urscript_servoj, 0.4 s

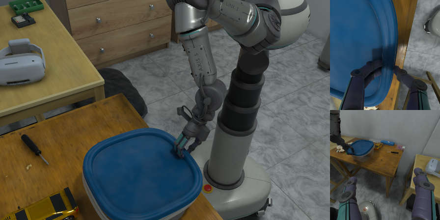R joints 146 65 52 137 -50 -20 69, 278 -60 346, 33 85 -41, 94 -33 6, 83, tips 0 -50 96, 8 49 97, -8 49 97. L joints 133 23 -62 134 -63 39 55, 148 432 120, 25 24 -94, -67 -66 -35, 14, tips 0 17 95, 8 -9 97, -8 -9 97. Torso joints 302. Camera 92 963 760, 14 -71 -69, -97 -23 3
servoj([2.5497, 1.1374, 0.9093, 2.3885, -0.8680, -0.3545, 1.2120]) # right
rq_move(0) # right
set_thumb([0.000, -0.050, 0.096]) # right
set_index([0.008, 0.049, 0.097]) # right
set_middle([-0.008, 0.049, 0.097]) # right
servoj([2.3216, 0.4031, -1.0783, 2.3358, -1.0950, 0.6863, 0.9540]) # left
rq_move(211) # left
set_thumb([0.000, 0.017, 0.095]) # left
set_index([0.008, -0.009, 0.097]) # left
set_middle([-0.008, -0.009, 0.097]) # left
set_torso([0.302])

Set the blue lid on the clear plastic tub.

servoj([2.3332, 0.4160, -1.0559, 2.2816, -1.1674, 0.6220, 1.0354]) # left
rq_move(255) # left
set_thumb([0.000, -0.003, 0.086]) # left
set_index([0.008, 0.008, 0.088]) # left
set_middle([-0.008, 0.008, 0.088]) # left
